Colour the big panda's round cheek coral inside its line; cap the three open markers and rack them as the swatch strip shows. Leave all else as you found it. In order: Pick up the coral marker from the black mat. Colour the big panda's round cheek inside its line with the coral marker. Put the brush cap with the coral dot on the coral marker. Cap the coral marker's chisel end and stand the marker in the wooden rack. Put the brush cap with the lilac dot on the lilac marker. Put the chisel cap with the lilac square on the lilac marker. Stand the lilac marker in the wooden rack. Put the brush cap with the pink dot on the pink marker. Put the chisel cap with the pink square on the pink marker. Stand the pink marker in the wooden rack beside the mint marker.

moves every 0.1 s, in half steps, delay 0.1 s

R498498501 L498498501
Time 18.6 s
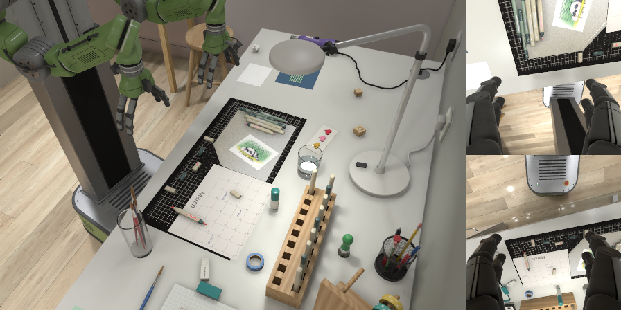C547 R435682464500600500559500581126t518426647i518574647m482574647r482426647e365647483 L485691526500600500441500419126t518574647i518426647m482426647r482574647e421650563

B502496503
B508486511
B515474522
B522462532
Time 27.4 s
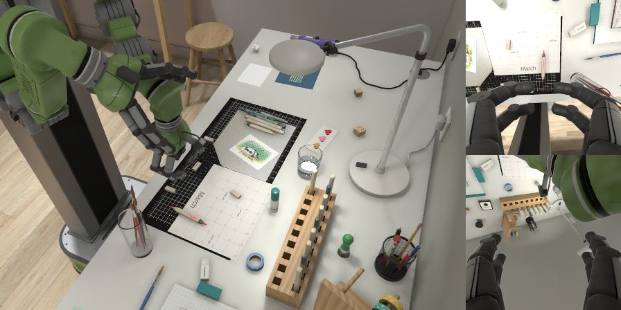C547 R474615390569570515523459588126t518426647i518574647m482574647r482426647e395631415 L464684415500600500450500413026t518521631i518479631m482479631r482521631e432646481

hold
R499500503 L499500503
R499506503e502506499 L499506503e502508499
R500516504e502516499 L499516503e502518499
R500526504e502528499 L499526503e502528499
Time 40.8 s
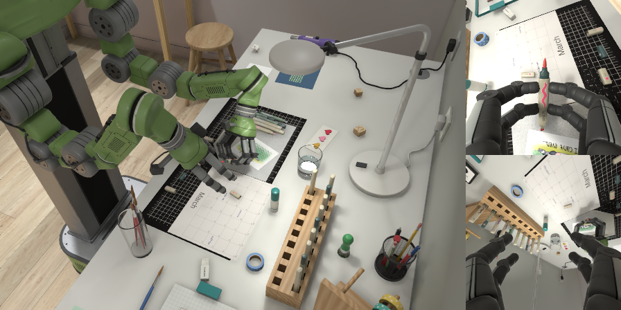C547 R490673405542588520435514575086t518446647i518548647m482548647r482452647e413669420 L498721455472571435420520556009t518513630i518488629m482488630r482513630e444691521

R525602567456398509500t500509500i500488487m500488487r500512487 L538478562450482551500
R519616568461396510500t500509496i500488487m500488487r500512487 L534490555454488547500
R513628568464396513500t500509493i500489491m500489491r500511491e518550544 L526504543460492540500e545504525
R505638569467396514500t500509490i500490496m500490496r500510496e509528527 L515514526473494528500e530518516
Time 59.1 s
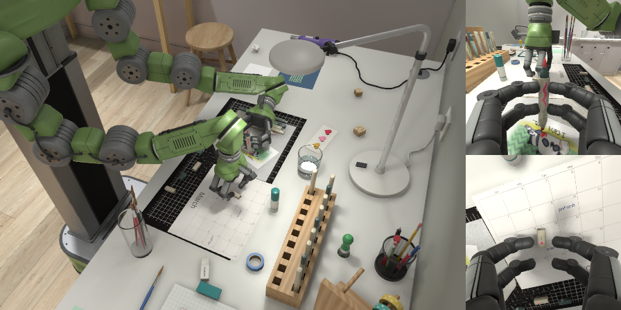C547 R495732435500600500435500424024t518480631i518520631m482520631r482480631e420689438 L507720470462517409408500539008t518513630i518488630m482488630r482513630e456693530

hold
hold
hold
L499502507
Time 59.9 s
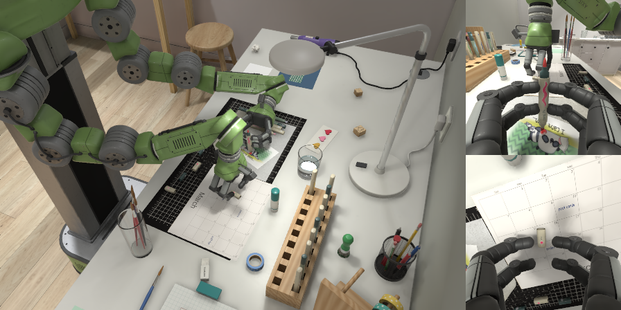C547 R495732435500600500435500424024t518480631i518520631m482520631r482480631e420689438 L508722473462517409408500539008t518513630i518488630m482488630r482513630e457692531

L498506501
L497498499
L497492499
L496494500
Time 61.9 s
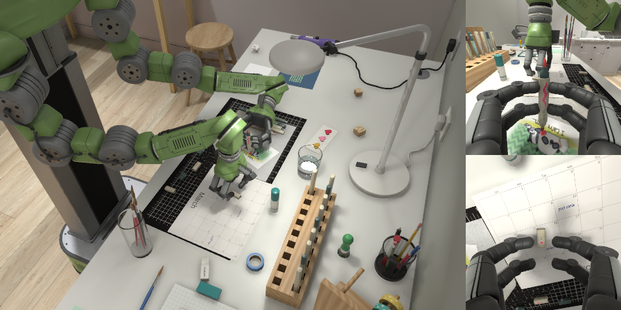C547 R495732435500600500435500424024t518480631i518520631m482520631r482480631e420689438 L508721472462517409408500539008t518513630i518488630m482488630r482513630e457692531

L499504503
L498506501
L497500499
L497492499
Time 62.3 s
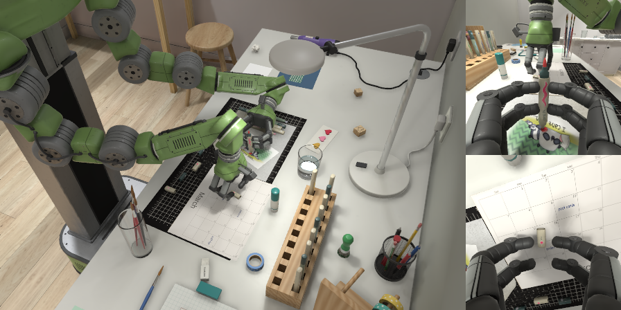C547 R495732435500600500435500424024t518480631i518520631m482520631r482480631e420689438 L508722473462517409408500539008t518513630i518488630m482488630r482513630e457692531

L496492502
L494496502
L496502502
L497506499
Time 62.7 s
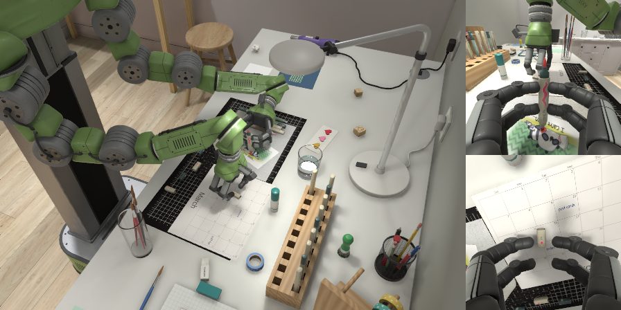C547 R495732435500600500435500424024t518480631i518520631m482520631r482480631e420689438 L508722473462517409408500539008t518513630i518488630m482488630r482513630e457692531

L497500499
L497492499
L494494500
L492496501
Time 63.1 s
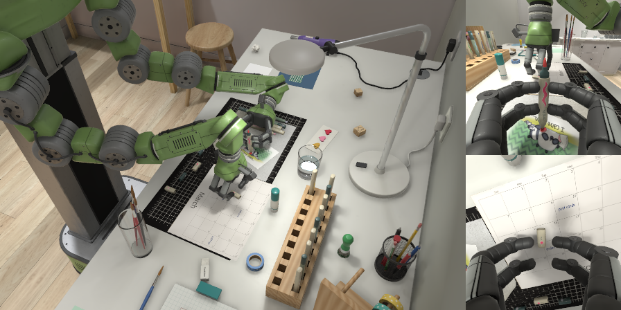C547 R495732435500600500435500424024t518480631i518520631m482520631r482480631e420689438 L508722473462517409408500539008t518513630i518488630m482488630r482513630e457692531

L494502500
L496506500
L498500501
L497492499
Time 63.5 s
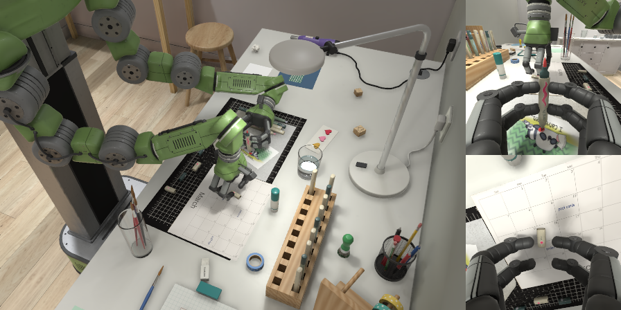C547 R495732435500600500435500424024t518480631i518520631m482520631r482480631e420689438 L507722473462517409408500539008t518513630i518488630m482488630r482513630e456693531

L496488491
L494486485
L495488489
hold
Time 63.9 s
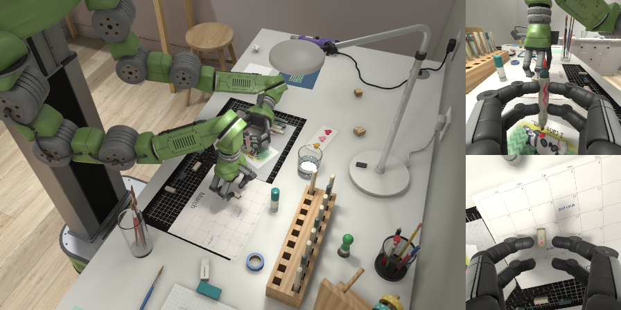C547 R495732435500600500435500424024t518480631i518520631m482520631r482480631e420689438 L507720471462517409408500539008t518513630i518488630m482488630r482513630e455692530

hold
L497500499
hold
hold
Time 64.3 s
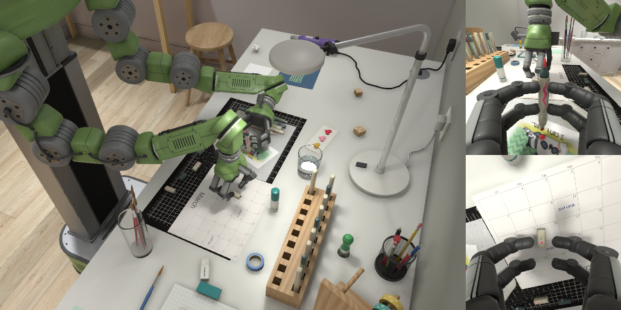C547 R495732435500600500435500424024t518480631i518520631m482520631r482480631e420689438 L507720471462517409408500539008t518513630i518488630m482488630r482513630e455692530

L502502506
L505506511
L504506509
L502502506
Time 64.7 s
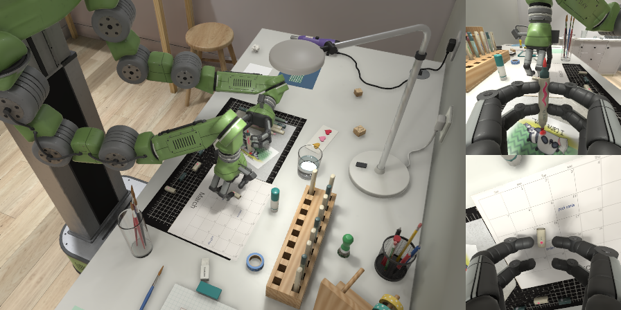C547 R495732435500600500435500424024t518480631i518520631m482520631r482480631e420689438 L508721473462517409408500539008t518513630i518488630m482488630r482513630e457692531

L499504503
L497506499
L497500499
L497492499
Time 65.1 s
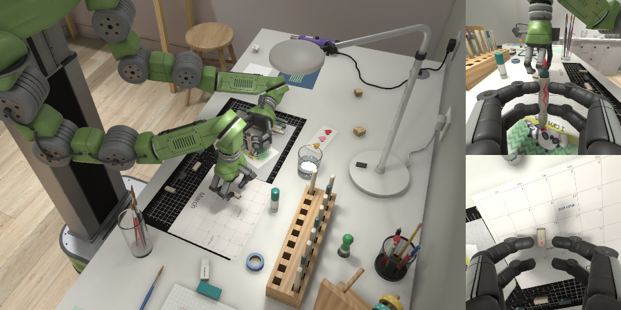C547 R495732435500600500435500424024t518480631i518520631m482520631r482480631e420689438 L508722473462517409408500539008t518513630i518488630m482488630r482513630e457692531

L496492500
L494496502
L496504502
L497506499
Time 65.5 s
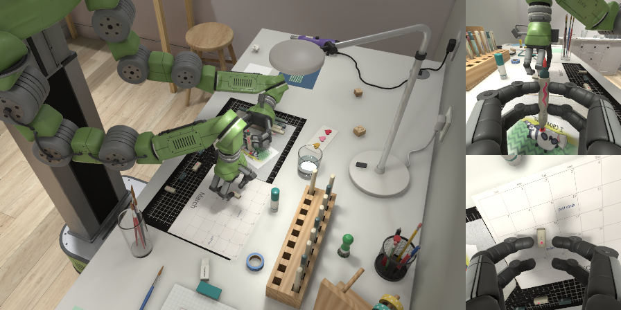C547 R495732435500600500435500424024t518480631i518520631m482520631r482480631e420689438 L508722473462517409408500539008t518513630i518488630m482488630r482513630e457692531

L497500499
L497492499
L494486492t500491495i500516490m500515493
L489486485
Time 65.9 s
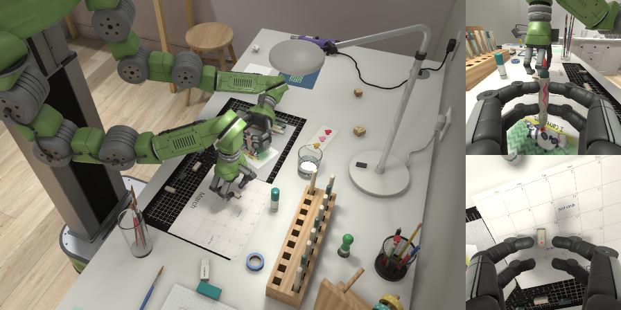C547 R495732435500600500435500424024t518480631i518520631m482520631r482480631e420689438 L508721473462517409408500539008t518513630i518488630m482488630r482513630e456692531

L491490489
hold
hold
hold
hold
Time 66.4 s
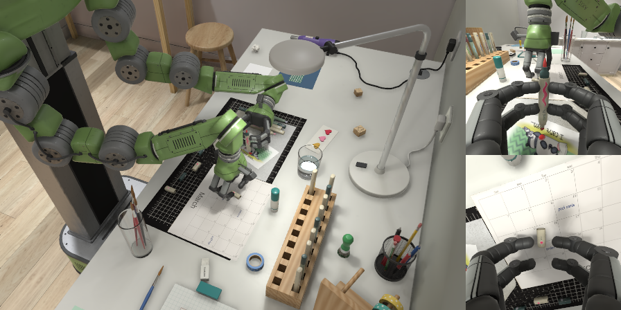C547 R495732435500600500435500424024t518480631i518520631m482520631r482480631e420689438 L507720471462517409408500539008t518513630i518488630m482488630r482513630e455692530

R498502501499498498500 L495482489498500501500t500487492i500521485m500521487r500478484
R498508501 L492462475493500505500t500486491i500522484m500522486r500476483
R498516501500498500500 L489434457488502507500
R499520503 L485412443486502508500
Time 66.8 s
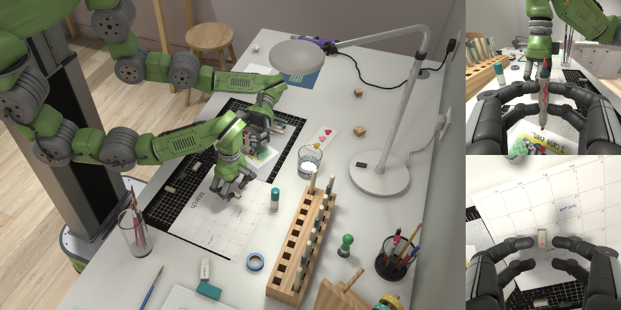C547 R495734435500600500436500423024t518480631i518520631m482520631r482480631e420692439 L506712466461511409408499539008t518513630i518488629m482488630r482513630e454691528

R499520503 L484406440485500506500
R496520502 L484414444485500506500
R496516500 L486438460489500505500
R497512499 L492464480494500502500
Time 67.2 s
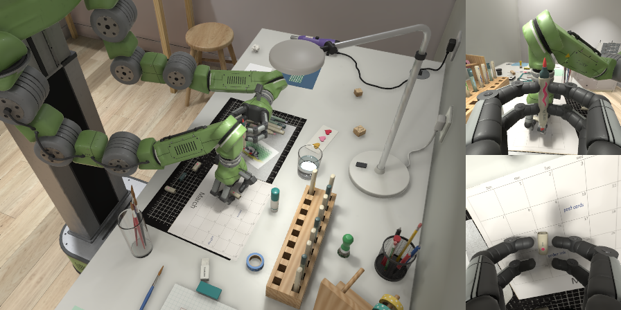C547 R495739435500600500436500423024t518480631i518520631m482520631r482480631e420696439 L503694454460501408408499540008t518513630i518488629m482488630r482513630e452688524

R500506500 L497484493
Rt500503500i500497500m500497500r500503500
Rt500505500i500495500m500495500r500505500
Rt500505500e504510498 L497500499e502498499
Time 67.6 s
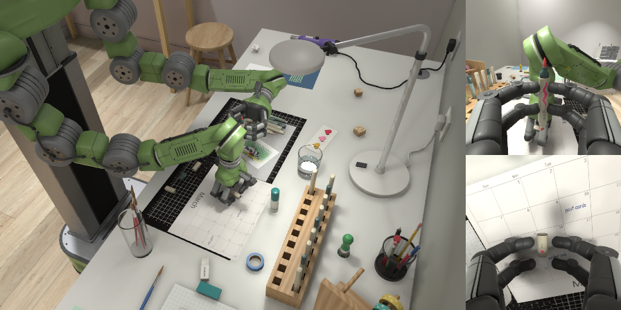C547 R495739436500600500437500423020t518482631i518518631m482518631r482482631e420697439 L503692454460500408408499540008t518513630i518488629m482488630r482513630e451688524

R497502499t500504500i500495500m500495500r500505500
Rt500503500i500495500m500495500r500505500
Ri500495500m500495500r500505500
Rt500498500i500501500m500495500r500505500
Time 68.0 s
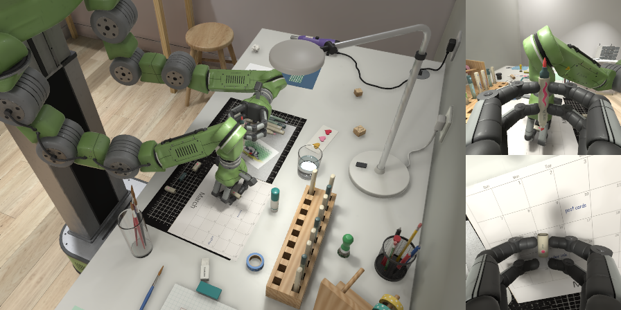C547 R495739435500600500437500423013t518486631i518514631m482512630r482487631e421698439 L503692453460500408408499540008t518513630i518488629m482488630r482513630e451688524

Ri500501500m500495500r500505500
Rm500495500r500505500
Rm500495500r500505500
Rm500495500r500505500
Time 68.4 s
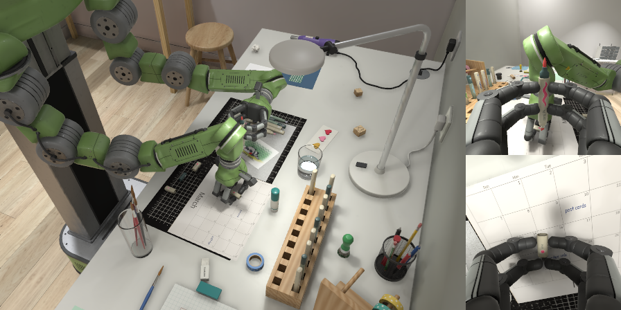C547 R495739435500600500437500423014t518484630i518514631m482507630r482493630e421698439 L503692453460500408408499540008t518513630i518488629m482488630r482513630e451688524

Rm500495500r500505500
Rm500495500r500505500
Rm500495500r500505500
Rt500505499i500495498m500495497r500505497
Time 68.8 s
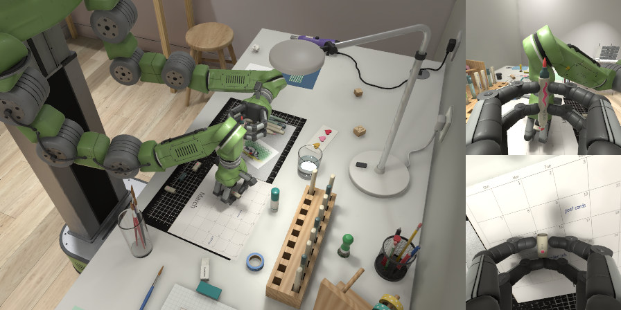C547 R495739435500600500437500423015t518483631i518515631m482506632r482495632e421698439 L502692453460500408408499540008t518513630i518488629m482488630r482513630e451688524

Rt500512495i500486492m500486490r500514490
Rt500503500i500495500m500494499r500505499
Rt500506497i500492496m500490494r500510494
R496500500t500511493i500484490m500482487r500519487
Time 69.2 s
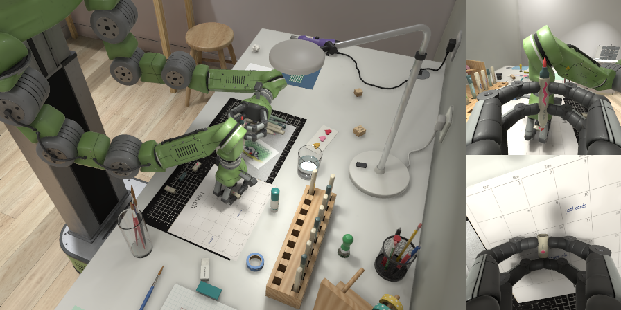C547 R495739435500600500437500423011t518486631i518513631m482505632r482495632e421698439 L503692453460500408408499540008t518513630i518488629m482488630r482513630e451688524

R496496502t500517488i500476483m500475479r500526479
R498486501t500516489i500477484m500475480
R498472501504502498500i500477485m500475481r500525480
R497460499507506497500
